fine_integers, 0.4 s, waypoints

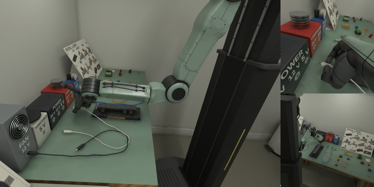R 615 -201 792, 44 -15 -88, -32 -95 0, 0, tips 23 41 128, 25 67 130, 8 54 76, -13 52 68. Base. Camera 524 531 1263, -28 -85 -46, -96 27 9
61488,-20099,79197,29361,-4807,7273,23,2285,4113,12797,2487,6695,13046,824,5397,7615,-1342,5151,6757,0,0,0

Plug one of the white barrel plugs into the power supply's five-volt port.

61941,-20199,79165,29370,-4802,7285,0,2391,4416,12697,2494,6389,12855,826,5376,7625,-1339,5096,6782,-6,0,-2
